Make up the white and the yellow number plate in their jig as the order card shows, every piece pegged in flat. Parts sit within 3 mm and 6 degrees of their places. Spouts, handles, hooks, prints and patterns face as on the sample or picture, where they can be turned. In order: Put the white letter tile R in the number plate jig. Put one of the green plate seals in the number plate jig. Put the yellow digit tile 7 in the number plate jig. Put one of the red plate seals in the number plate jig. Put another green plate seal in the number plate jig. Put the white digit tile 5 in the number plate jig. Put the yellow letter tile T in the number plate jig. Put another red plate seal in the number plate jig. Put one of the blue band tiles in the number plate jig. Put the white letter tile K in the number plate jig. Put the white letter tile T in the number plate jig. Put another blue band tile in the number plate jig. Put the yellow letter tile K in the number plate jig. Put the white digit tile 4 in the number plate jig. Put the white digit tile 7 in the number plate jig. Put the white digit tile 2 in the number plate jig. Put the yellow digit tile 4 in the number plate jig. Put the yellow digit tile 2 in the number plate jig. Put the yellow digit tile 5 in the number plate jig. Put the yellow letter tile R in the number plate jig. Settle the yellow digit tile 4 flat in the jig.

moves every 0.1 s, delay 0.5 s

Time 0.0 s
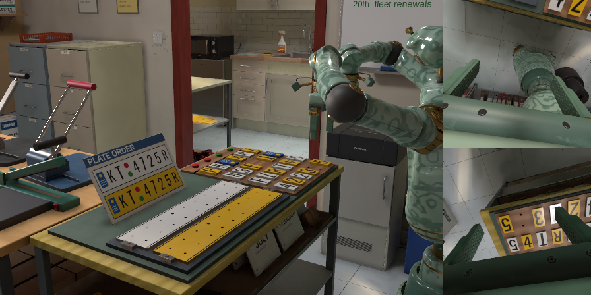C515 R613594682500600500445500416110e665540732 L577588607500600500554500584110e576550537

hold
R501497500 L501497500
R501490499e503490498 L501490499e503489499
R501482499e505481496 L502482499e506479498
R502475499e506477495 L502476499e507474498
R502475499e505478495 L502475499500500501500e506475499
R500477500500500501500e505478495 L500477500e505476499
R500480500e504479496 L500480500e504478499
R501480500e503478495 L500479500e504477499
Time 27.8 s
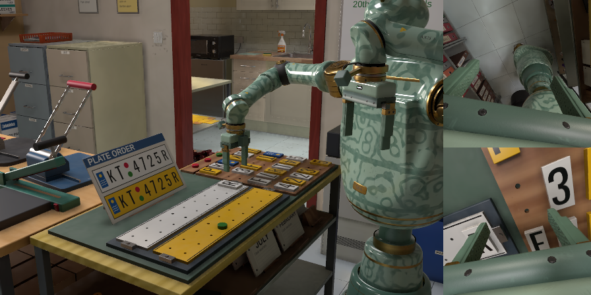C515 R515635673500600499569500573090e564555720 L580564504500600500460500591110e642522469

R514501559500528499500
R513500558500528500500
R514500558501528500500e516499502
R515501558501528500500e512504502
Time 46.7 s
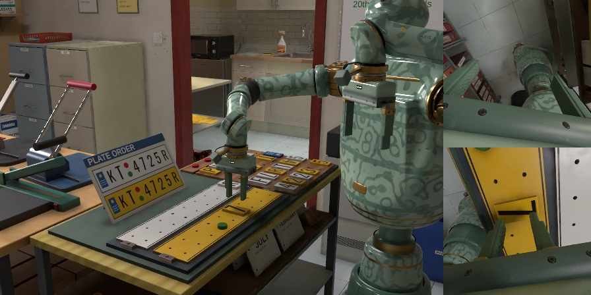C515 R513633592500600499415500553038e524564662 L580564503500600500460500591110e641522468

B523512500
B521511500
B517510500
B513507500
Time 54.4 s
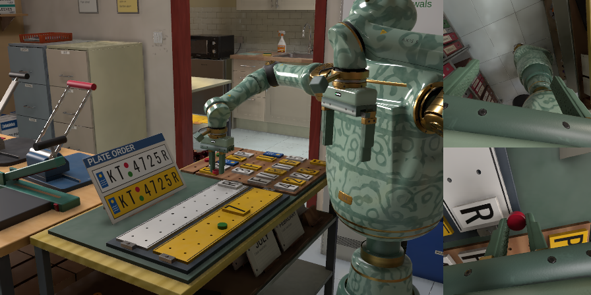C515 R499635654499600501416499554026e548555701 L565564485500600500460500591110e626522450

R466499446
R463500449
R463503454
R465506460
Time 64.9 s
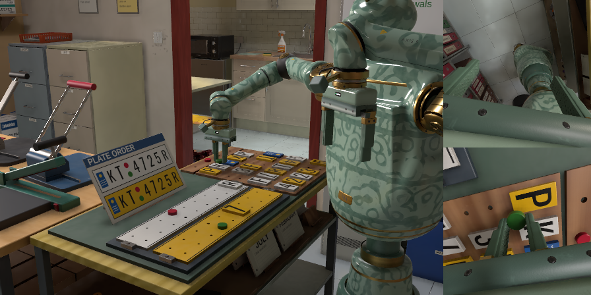C515 R501635688499600501416499554026e562549707 L565564485500600500460500591110e627522450

R487499437e458512466
R485499438e460512462
R485500438e462512457
R483499438e464511452
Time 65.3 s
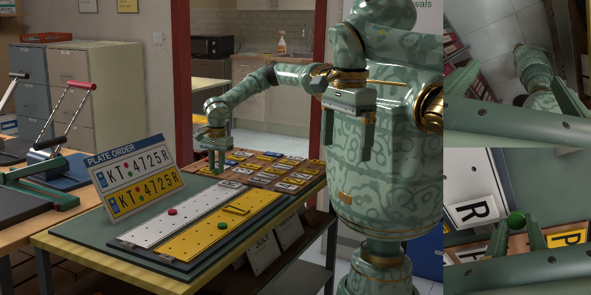C515 R497635656500600500416500554026e548555701 L565564485500600500460500591110e627522450

R482500438e468509449
R480501440
R480503443
R482505450
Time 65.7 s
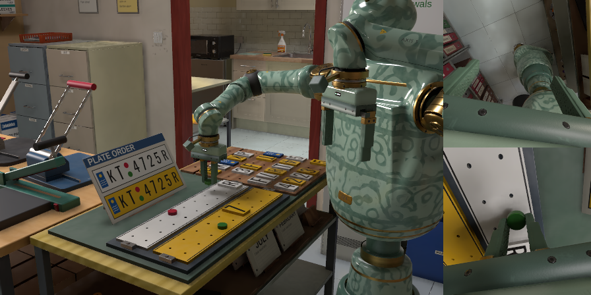C515 R492635628500600500416500554026e529561686 L565564485500600500460500591110e627522450

R486507463
R491508478
R496507491
R499505498
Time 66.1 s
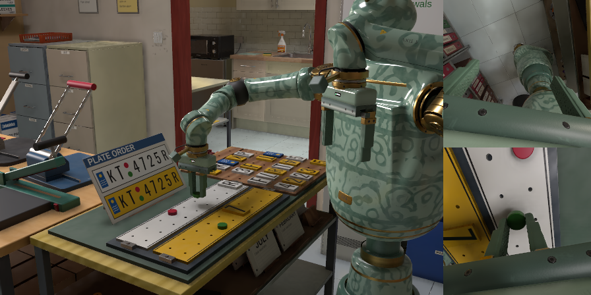C515 R483635601501600500416500554026e515565663 L565564485500600500460500591110e627522450

hold
hold
R500500501
hold
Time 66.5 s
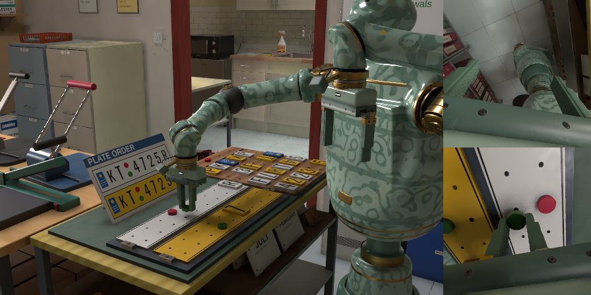C515 R477638584500600500416500554026e510568646 L565564485500600500460500591110e627522450

hold
R500501501
R500502501
R500503501
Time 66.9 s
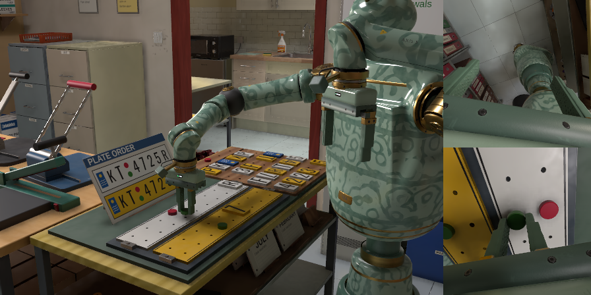C515 R477640583500600500416500554026e510569645 L565564485500600500460500591110e627522450

R500504501
R500505500
R500505500
R500505500
R500507501
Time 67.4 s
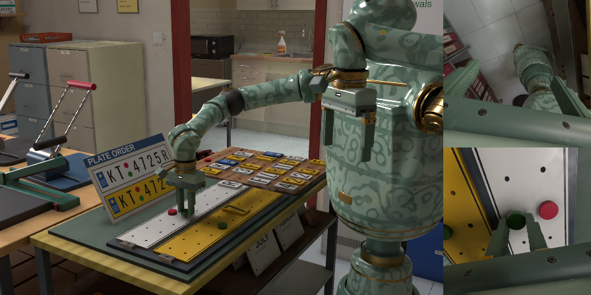C515 R477641583500600500416500554026e510569645 L565564485500600500460500591110e627522450

R500507501
R500508500
hold
hold
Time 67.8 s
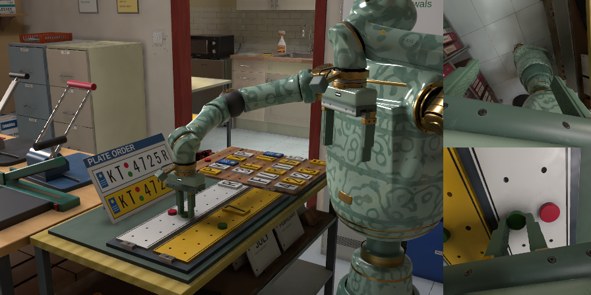C515 R477643583500600500416500554026e511570645 L565564485500600500460500591110e627522450

hold
R500504501
R500501501500500499511
R500500501
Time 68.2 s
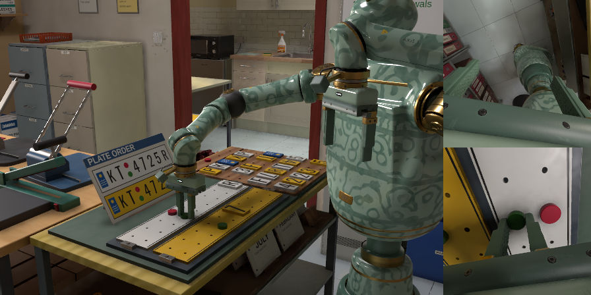C515 R477644583499600500416499554026e511571644 L565564485500600500460500592110e627522450

hold
hold
hold
R501498500
R501495500
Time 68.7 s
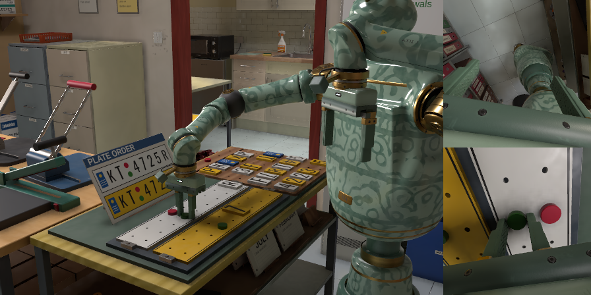C515 R477644583500600500416500554037e511571644 L565564485500600500460500591110e627522450

R500490501
R501487503
R504486509
R506486519500500500540
R510489534500500500540
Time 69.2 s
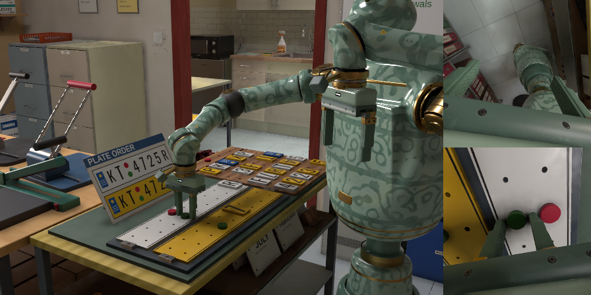C515 R477643583500600500416500554037e511571644 L565564485500600500460500591110e627522450

R515493546500500500540
R519497553500500500513
R521499557
R523500557
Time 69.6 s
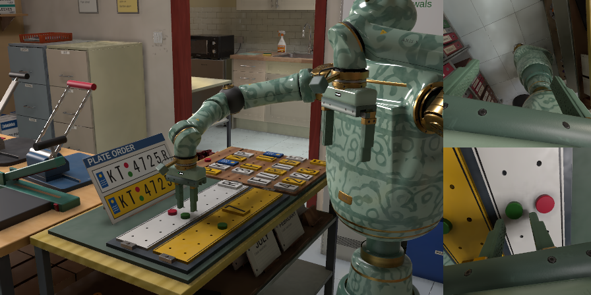C515 R478638586500600500416500554037e511568647 L565564485500600500460500591110e627522450

R525501556
R526501556
R527501556
R528500554
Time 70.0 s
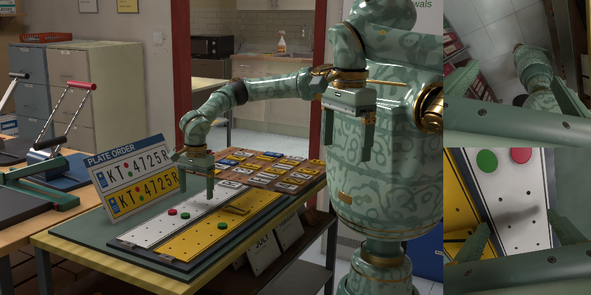C515 R484635607499600500416499554090e516565666 L565564485500600500460500591110e627522450

R530500553
R531500552
R533501552
R533501551
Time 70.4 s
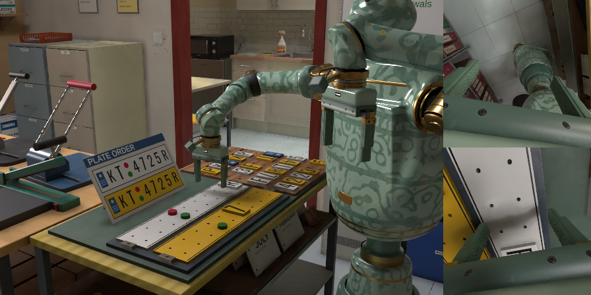C515 R495635631499600500416499554090e531561687 L565564485500600500460500591110e627522450

R535500549e552482515
R537500548500500500500
R537500547
R539500547
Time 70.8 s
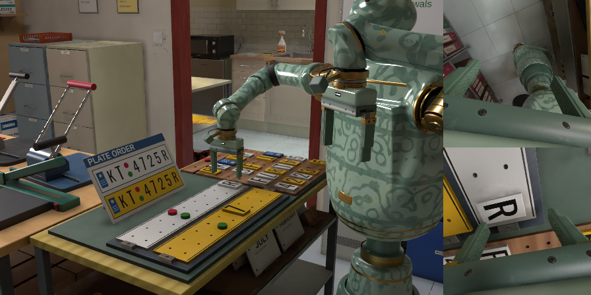C515 R508635654500600500416500554090e551554703 L565564485500600500460500591110e627522450

R540500546e548482497
R541500544e547485494
R542501543e543486492
R543501542e539486489
